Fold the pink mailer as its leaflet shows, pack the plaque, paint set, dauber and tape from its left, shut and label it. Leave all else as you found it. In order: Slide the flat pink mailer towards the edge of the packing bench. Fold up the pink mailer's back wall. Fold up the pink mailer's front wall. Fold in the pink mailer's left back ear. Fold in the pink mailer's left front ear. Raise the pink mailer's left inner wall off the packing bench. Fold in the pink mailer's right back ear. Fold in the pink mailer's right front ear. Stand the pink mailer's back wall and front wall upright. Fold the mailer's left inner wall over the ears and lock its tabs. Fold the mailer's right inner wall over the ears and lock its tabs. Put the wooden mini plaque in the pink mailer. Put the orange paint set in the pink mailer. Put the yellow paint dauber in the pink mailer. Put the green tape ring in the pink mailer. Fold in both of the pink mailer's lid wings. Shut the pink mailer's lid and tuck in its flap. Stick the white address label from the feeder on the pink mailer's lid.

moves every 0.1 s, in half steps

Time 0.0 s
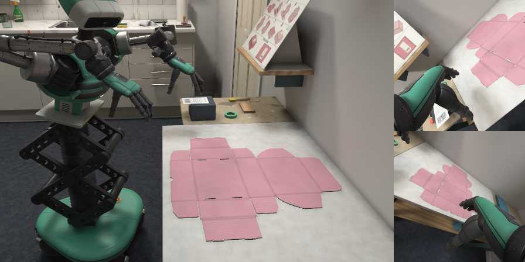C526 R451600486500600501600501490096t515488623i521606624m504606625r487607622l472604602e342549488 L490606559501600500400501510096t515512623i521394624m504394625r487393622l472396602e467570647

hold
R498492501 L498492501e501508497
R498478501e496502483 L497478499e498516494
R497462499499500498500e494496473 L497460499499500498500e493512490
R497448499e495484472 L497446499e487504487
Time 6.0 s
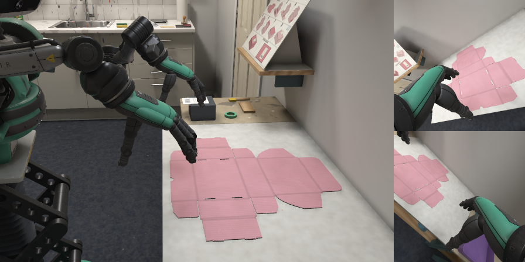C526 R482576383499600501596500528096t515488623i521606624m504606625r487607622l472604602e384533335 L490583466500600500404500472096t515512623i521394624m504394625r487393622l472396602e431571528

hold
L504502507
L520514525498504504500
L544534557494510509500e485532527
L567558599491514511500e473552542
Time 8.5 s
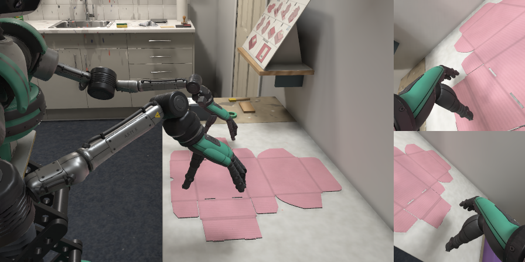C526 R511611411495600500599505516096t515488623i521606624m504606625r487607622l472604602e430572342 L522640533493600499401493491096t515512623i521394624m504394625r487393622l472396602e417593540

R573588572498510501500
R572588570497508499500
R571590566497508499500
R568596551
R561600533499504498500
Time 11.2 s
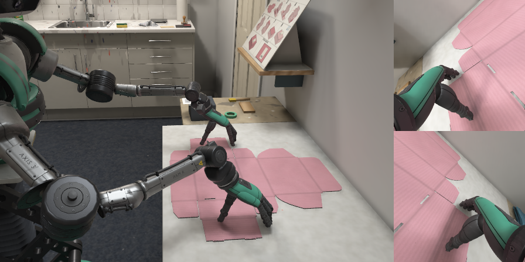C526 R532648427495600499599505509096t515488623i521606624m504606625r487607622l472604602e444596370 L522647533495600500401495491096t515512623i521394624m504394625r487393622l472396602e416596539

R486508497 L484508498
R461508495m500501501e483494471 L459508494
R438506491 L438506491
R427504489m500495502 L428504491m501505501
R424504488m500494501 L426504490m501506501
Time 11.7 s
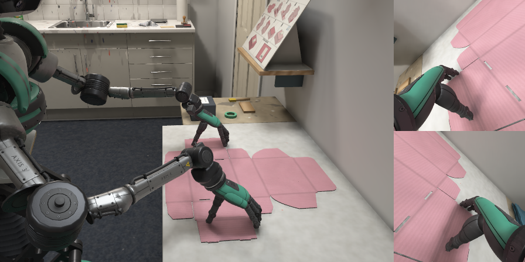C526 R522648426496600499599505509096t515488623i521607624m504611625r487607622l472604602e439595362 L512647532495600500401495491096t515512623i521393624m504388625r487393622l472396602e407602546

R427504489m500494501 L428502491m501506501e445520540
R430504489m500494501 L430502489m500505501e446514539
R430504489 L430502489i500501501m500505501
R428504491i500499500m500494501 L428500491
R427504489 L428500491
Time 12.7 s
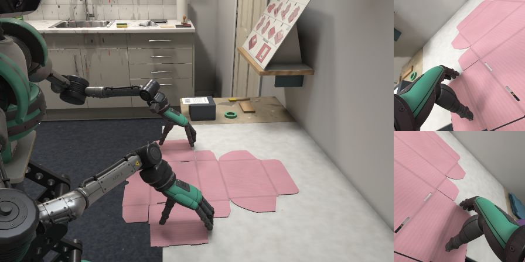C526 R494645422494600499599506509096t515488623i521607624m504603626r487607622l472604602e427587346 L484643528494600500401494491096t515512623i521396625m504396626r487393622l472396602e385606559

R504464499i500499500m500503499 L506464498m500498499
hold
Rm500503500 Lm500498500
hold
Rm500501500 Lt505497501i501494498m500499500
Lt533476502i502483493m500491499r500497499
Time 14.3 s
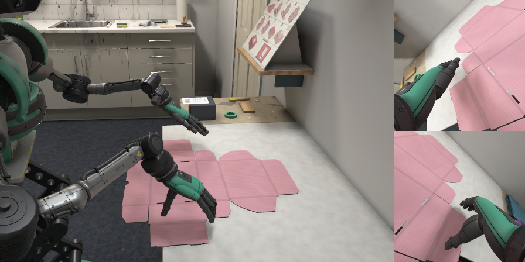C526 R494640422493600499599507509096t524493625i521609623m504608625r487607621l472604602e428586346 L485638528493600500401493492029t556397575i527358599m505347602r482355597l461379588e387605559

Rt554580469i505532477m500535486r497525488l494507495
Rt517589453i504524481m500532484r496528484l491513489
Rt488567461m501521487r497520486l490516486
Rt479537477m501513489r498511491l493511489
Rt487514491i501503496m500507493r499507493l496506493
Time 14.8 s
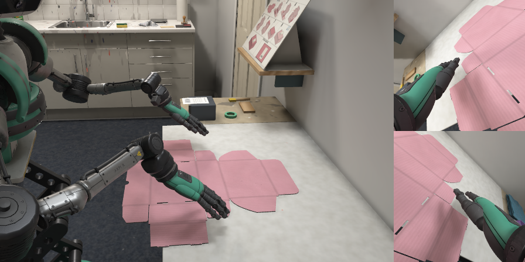C526 R494640422493600499599507509031t564599577i526641600m505649607r483639604l462618591e428586346 L485638528493600500401493492029t555396575i526359600m505347602r482355597l461379588e387605559

R500500500t492505499r499506493l499503496
R507504493502490496500m500502498l500502498 L486502483499500496500
R519510478506474491500t497501500l499505494 L459508450498502489500
R529514464508462487500l499504495 L437514424496504483500
R532516459509456484500 L430516415495506482500
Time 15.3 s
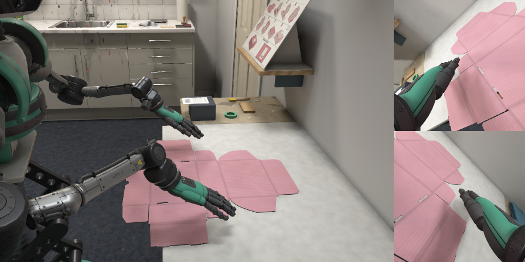C526 R497642419497600501598503520030t556603575i527643597m504654602r483645597l461621588e425580342 L480640522498600499400498493029t555396575i526359600m505347602r482355597l461379588e380607560

R536516461509456484500 L430518415496506483500
R539518461509456484500 L434518417496506483500
R543518464509458484500 L436518420496506483500
R545516467508462487500 L442516426496504483500e457518486
R545514470508464487500 L447516429497504485500e463518481
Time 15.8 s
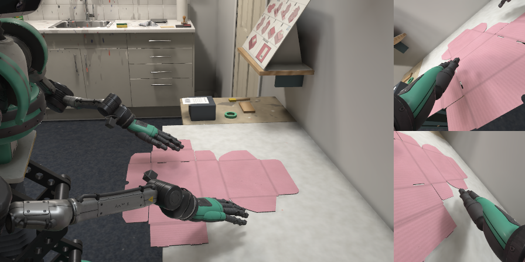C526 R508647409509599510581487558030t556603575i527643597m505654602r482645597l461621588e423574339 L462644499516599495401516497029t555396575i526359600m505347602r482355597l461379588e367613557

R544514475508466487500 L453518430498504487500e468522474
R544518480507468486500 L455522429498502489500e469526465
R549524486508466487500 L456524424500502490500
R555534489509460489500 L454530415499502488500
R557544498512460489500 L455532412499500488500
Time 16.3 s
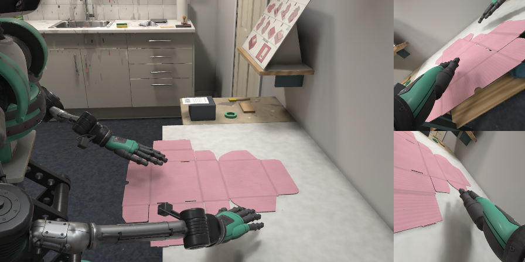C526 R521652405514597522557474578030t556603575i527643597m505654602r482645597l461621588e428586347 L451650480526596494404526499029t555396575i526359600m505347602r482355597l461379588e359620547

R553548510514464488500 L459530422500500490500
R547550516513470491500 L464524433502500492500
R536542517508478494500 L474524450500500493500
R518522509502488496500 L486526473
L494530492
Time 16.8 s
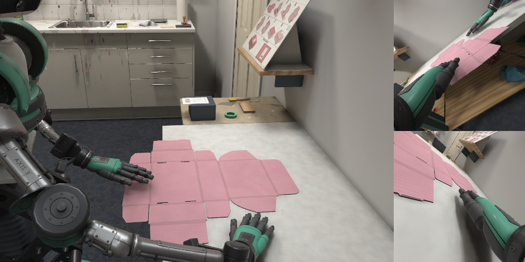C526 R531662409514593535535462586030t556603575i527643597m505654602r482645597l461621588e441599368 L444657465533594494406533499029t555396575i526359600m505347602r482355597l461379588e353625536

L498530501e503498505
L498530501
L501528502
R500502517500498500500 L500524500
R498502554500490500500
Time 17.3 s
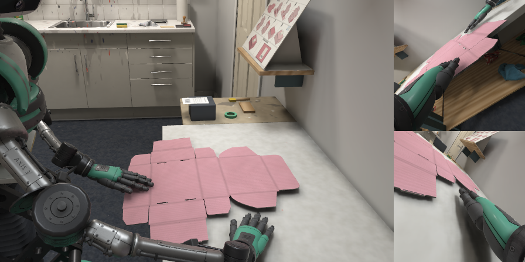C526 R531662409515593534535463586030t556603575i527643597m505654602r482645597l461621588e441599368 L443664465534594494406534499029t555396575i526358599m505346601r482355597l461379588e353625537

R498502586500482500500
R498500600500480500500 Li500500499m500502502r500501501
R496502602501480502500 Li501498498
R498500600501482502500 Li501498497m500503503
R498500600500480500500 Lr501501501
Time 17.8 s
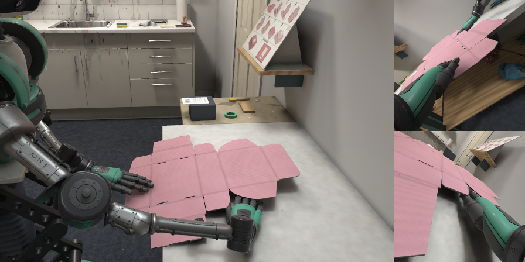C526 R530663434508593537520462590030t556603575i527643597m505654602r482645597l461621588e448600382 L443665465534594494406534499030t555396575i527358599m504346600r482355597l461379588e353625537

R498500600499480498500t499501500 Li500498497
R498500583500484500500t500501500 L501490502i500497496m500503503
R499500544500492500500 L504468499i500497496m500503503
R499498513 L516452499m500501502r499499500
Rt501500500 L534454494m500499499
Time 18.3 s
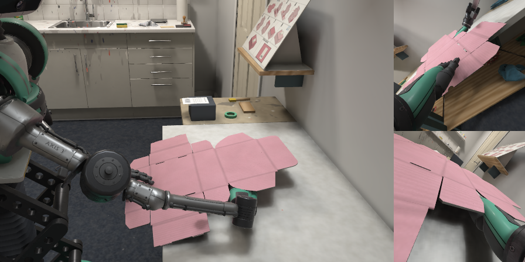C526 R530663450504593537510463592030t556604575i527643597m505654602r482645597l461621588e453597396 L444661465533594493406533499028t555396575i527358600m504349604r483356598l461379588e354625536

L549468494m500498498
L559478494r500500499
R500500500 L560484493r500499498e552506484
Rt498501500 L560488493
L559498494r500499498
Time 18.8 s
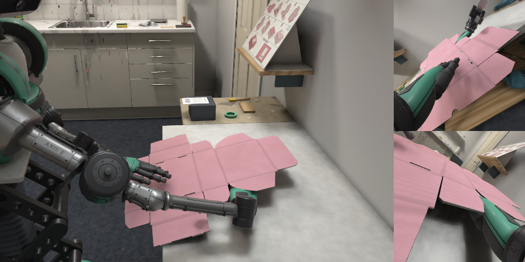C526 R530663450504593537510463592030t557603574i527643597m505654602r482645597l461621588e453597395 L459654463533594494405533499029t555396575i527359600m504347602r482356599l461379588e365627532

L557512495r500498497
Rt501500500l500499500 L545522496r500498497
L526524499
L507524500
Rt499500500l499504495 L498524501r500498497
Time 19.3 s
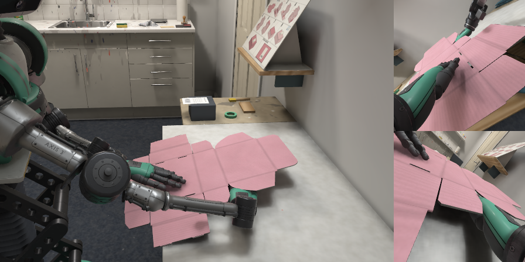C526 R530663449504593537510463592030t557603574i527643597m505654602r482645597l461618591e453597395 L468659462533594494406533499029t555396575i527359600m504346602r483357600l461379588e371628528

Rt498501500 L496526501
Rl499504495 L497530499r499499498l500501500
Rt499500500 L497528499i500498497m500502503r499500499
Rt499500500 L496522501r499504503
Lm500504505r499501500l499497496
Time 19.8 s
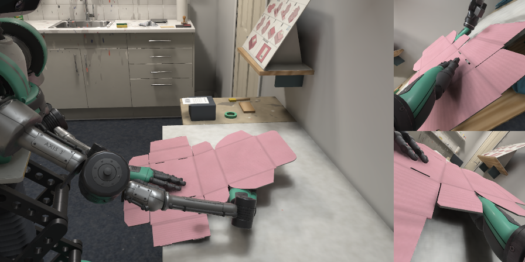C526 R530663449505593537510462592030t555604574i527643597m505654602r482645597l461620588e453597395 L469662462536593494407536499031t555396575i526357598m504344599r483354596l461380588e369628528

Rt499500500 Li501499498m500503504r500504503
Rt498501500 Li501499497r499502500l499497495
R500492507498496501500t500501500 Lr500504502
R495482521496490501500 Li500502501r499503501l499498496
R489472527496482501500 Li500501499m500505506l500498496
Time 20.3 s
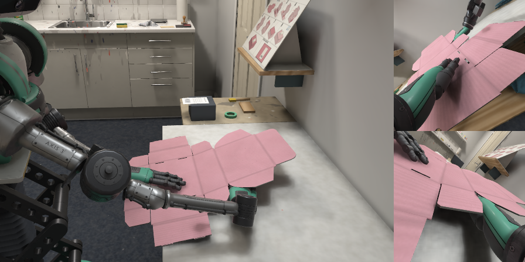C526 R529662451503593537507463593029t555604574i527643597m505654602r482645597l461620588e453596396 L468662462536593494407536499032t555396575i527356595m503342597r482353593l460378586e369628528

R485464520496478501500t501500500 Li500501500m501506507r500503503l500499496
R482462512493476500500 L498514501i501501501m502507508l500499496
R476466507493476500500 L498516501500502510500m503508510r501504505l500500498
R470470506493480500500t497501500 L498516501i500502503m503509510r501505506l500501501
R462476501492486498500t496501500e486508444 Li500502503m503510511r502505507l500499501
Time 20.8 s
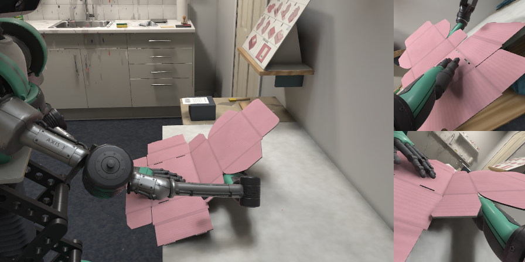C526 R524653454496594534490466594029t552605575i527643597m505654602r482645597l461620588e455594395 L468662462538592494407538498033t555396575i527355594m503341594r481352591l460377583e369628528

R457482498492490498500t499501499e480512431 Lm503511512r502506508l500500501
R452488494492494498500t505499498e476512432 Li500502503m503512513r501506508l500501502
R451496495492496498500 Li500502503m503512514r501506508l500501502
R451500495491494497500t512498497 Li500501501m503512513r501506508
R451508495491494497500t514498497 Li500501502m503511512
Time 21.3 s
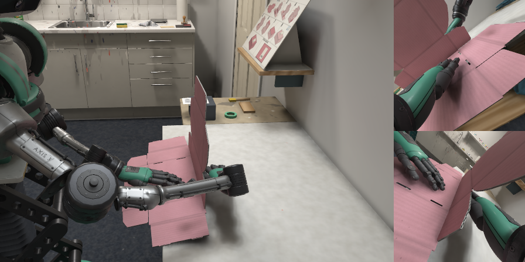C526 R514651452496596527486473595027t543607575i527643597m505654602r482645597l461620588e449597380 L468662462538592494407538499030t555396575i527357597m505345599r483354595l460377585e369628528

R454516493492494496500t515496498 Lm501511511
R459524494498496494500t514496499 Li499500500r499503503
R465532495507500488500t515495499 Lm499508509r499502503
R473530496509500489500t513495500 Li500499499
R483522497507500493500t512495500 Lm498508508
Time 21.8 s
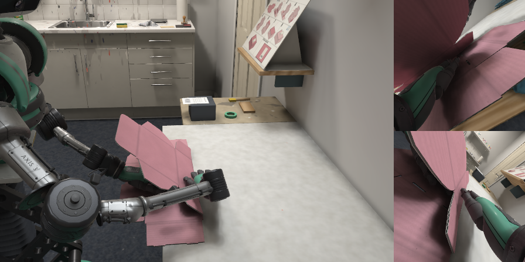C526 R505655451502596527484474595027t552607572i527643597m505654602r482645597l461621588e443600372 L468663462536593493407536499028t555396575i527357597m506349605r483357599l460377585e369628528

Rt515493501
R493514500498496497500t517492502
R493512500t518491502 Lm498507507
Rt518490503 Lm498506506r500501501
R496506498494496499500t518490503
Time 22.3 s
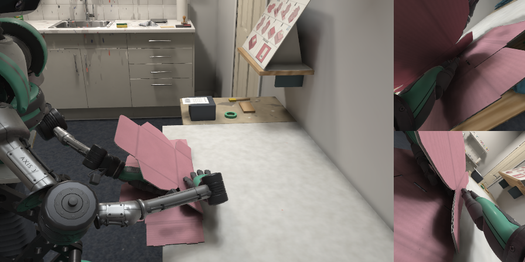C526 R504655451502596529484472595027t551607572i527643597m505654602r482645597l461621588e442600371 L468663462536593493407536499028t555396575i527356597m505349605r482357600l460377585e369628528

R506494498488494503500t519489503 Lm498506505
R518486498485494506500t518489503 Lm498505505r500501501
R529482500492496506500t516490503 Lm498504504r500501500
R534486501501498502500t513491502
R539488505507500500500t507495501 Lm497504505r499500500
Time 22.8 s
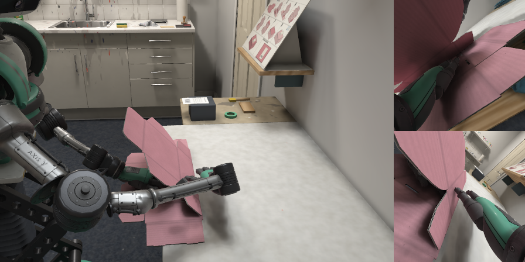C526 R509651452496597524484476596037t568597576i527643597m505654602r482645597l461621588e447597377 L468663462536593494407536500029t555396575i527356597m505348603r482356598l460377585e369628528

R542494505507502500500t503498500 Lm497504504r500501501
R545500506508502502500t499500500 Lr500501501
R543508507508504502500t497502500
R543512507507504500500t495504499 Lr500502502
R541516504506508498500t492505499 Lr500502503
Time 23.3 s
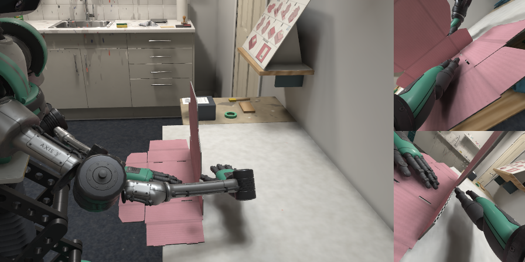C526 R520652453495595531487468594037t568597576i527643597m505654602r482645597l460621588e453595390 L468663462535593494406535500030t555396575i527356597m504347602r482355597l460377585e369628528

R537520501504512499500t492505499
R526518482502518499500t490505499l500499500
R511502444499520498500 Lm498504505r500501502
R498490407497520499500e462514390
R491482395497520499500l499504495 Lr500501501
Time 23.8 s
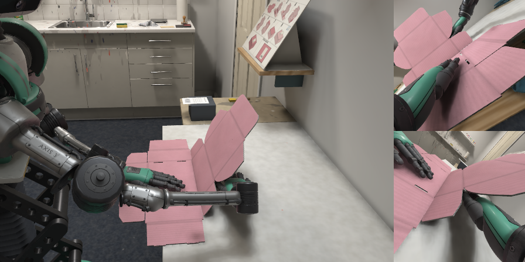C526 R525653444500594533500467594030t556604574i527643597m505654602r482645597l461618591e451596384 L468663462535593493406535500030t555396575i527356597m504346602r482354597l460377585e369628528

R490482396497520499500 Lm498504504r500504504
R489484399497518499500t499501500 Lr501502502
R485484399498516501500 L496492501502502506500m499503503
R481486397497512502500 L485458496504510507500m499504504r500501500e512492518
R477486398496510501500t501500500 L463440496505520504500r500500499e504486541
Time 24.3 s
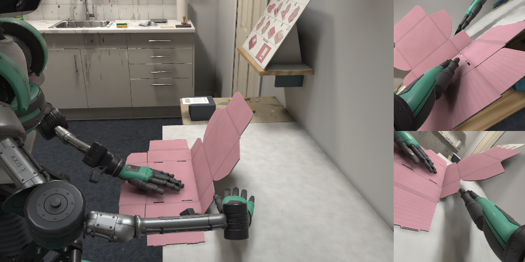C526 R522649417505595530515470594029t555604574i527643597m505654602r482645597l460621588e440594362 L467660462534594494406534503028t555396575i527356597m503349605r483359602l460377585e370627529

R474486397496508501500 L434454506504530499500m501499498r500497496
R462480412496504501500 L412484516502536499500m502497496
R443468437492500498500e453450430 L404498522499540498500m502496496
R427460467487494499500t499500500e446430428 L405504523499540498500
R418454493484490498500 L406504525501540497500
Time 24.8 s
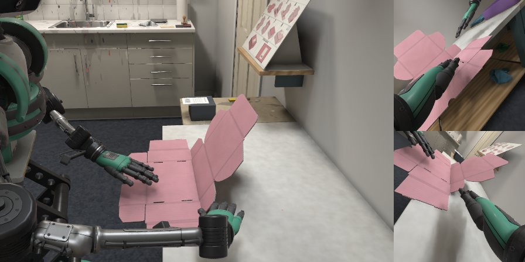C526 R510643398507597523517476596030t557604574i527643597m505654602r482645597l460621588e427583344 L447654465533594486412535531030t555396575i527356597m505347602r483359602l460377585e360619550

R416452511486488497500t500500501 L409506523501540497500
R415454517487486499500t499501500 L411506522499540498500
R430462514490488500500t499501500 L414504522499538498500
R461478507t501500500 L414504522499538498500
R488494503498498501500t499500500 L432504517499532498500
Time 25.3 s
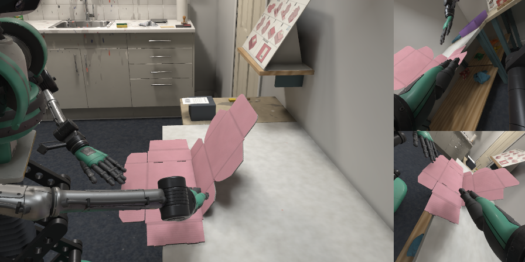C526 R492633400507599513507486599029t556604574i527643597m505654602r482645597l460621588e419561335 L424655470529593476429537559030t555396575i527356597m505346602r483358602l460377585e351601567

L463504510500520500500
Rt497501500
Rt500500501
Rt499500500
Rt502499500i500499501m500499501
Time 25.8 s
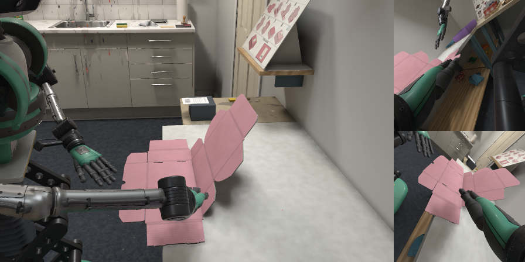C526 R492633400506599513507486599030t556604575i527643597m505654602r482645597l460621588e419562335 L420656471527593474434537565030t555396575i527356597m505346602r483358602l460377585e350597570

Rt515485509i496492509m499481515r500493507
Rt521457528i492479519m499437523r502456523l502484512
Rt505427543i490469523m500401495r505411508l510443514
Rt464409542i492470518m502413459r507408469l517421488
Rt446423525m505453454r506441449l514437460
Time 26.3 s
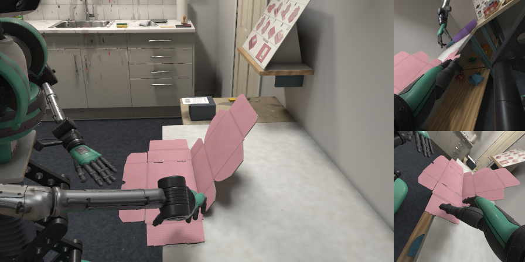C526 R492633400507599513507486599033t566537617i517614620m504555605r487559607l467565602e419562335 L420656471527593474434537565030t555396575i527356597m505346602r483358602l460377585e350597570

Rt452454507m503488471r503481462l512474459
Rt475477498m500498493l506497482
Rm500500495r500499494l502500495
R498502516t494498499i500498501l501500497 L497508499
R495506549497498499500r500500498l500501497 L493530500
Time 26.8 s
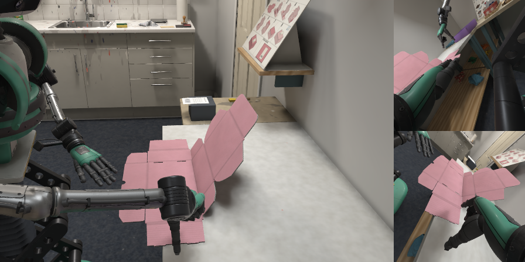C526 R492633400507599513507486599071t518488623i515606624m506544576r490540568l479539562e419563336 L420656471527593474434537565030t555396575i527356597m505346602r483358602l460377585e350597570

R491508579494496499500i500498501r500500499 L490546500
R490508589493496497500t499502501i500498501 L488554501500498500500r499497496
R490508589495496496500t500505501i500495501 L494550502
R490508589495496496500t500512503i500489503m500500499r500500498l500500499 L507542503
R488508590t500505500i500497500m500499500r500501500l500499500 L524528503
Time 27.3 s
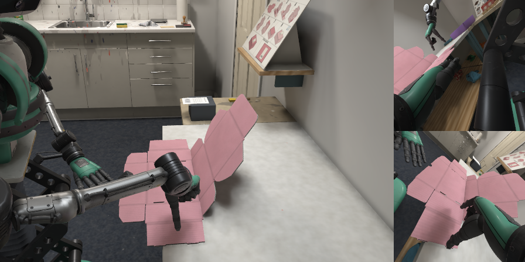C526 R489636422508599508504491600062t515494625i515598626m506544574r490540566l479539560e424578341 L418668472527593474433537564030t555396575i527356597m505346602r483358602l460377585e347602566

R491508590496498498500t500508502i500491502m500500499r500500499l500500499 L542512505
R490510589493496497500t500494499i500504499m500500501r500500501l500500501 L542502505
R488508590493496497500t500499499i500504498e538542549 L524498503
R488508590496496498500t500498499
R487508588496496498500t500501499i500500499
